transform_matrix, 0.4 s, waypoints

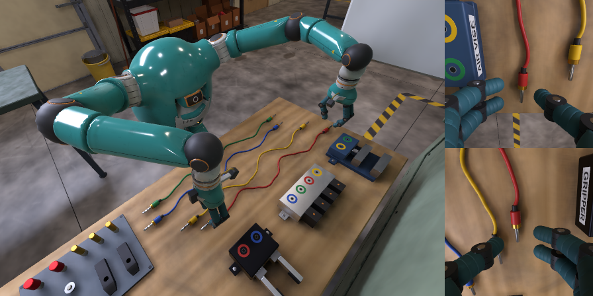R 579 -270 81, -1 -7 -100, 100 -10 0, 32, tips 0 -25 146, 12 24 147, -12 24 147. L 624 290 79, 1 6 -100, -100 8 -1, 32, tips 0 25 146, 12 -24 147, -12 -24 147. Base. Camera 787 -375 586, -52 42 -75, 68 73 -6
right matrix: 0.096 0.995 -0.009 0.579 0.993 -0.096 -0.073 -0.270 -0.074 -0.001 -0.997 0.081; gripper: 0.032; thumb: 0.000 -0.025 0.146; index: 0.012 0.024 0.147; middle: -0.012 0.024 0.147
left matrix: -0.077 -0.997 0.011 0.624 -0.995 0.077 0.064 0.290 -0.065 -0.006 -0.998 0.079; gripper: 0.032; thumb: 0.000 0.025 0.146; index: 0.012 -0.024 0.147; middle: -0.012 -0.024 0.147
base: 0.000 0.000 0.000

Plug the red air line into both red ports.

right matrix: 0.088 0.996 -0.008 0.576 0.993 -0.088 -0.073 -0.264 -0.073 -0.001 -0.997 0.056; gripper: 0.010; thumb: 0.000 -0.016 0.143; index: 0.012 0.016 0.144; middle: -0.012 0.016 0.144
left matrix: -0.085 -0.996 0.014 0.620 -0.994 0.086 0.072 0.296 -0.073 -0.008 -0.997 0.056; gripper: 0.009; thumb: 0.000 0.015 0.143; index: 0.012 -0.016 0.145; middle: -0.012 -0.016 0.145
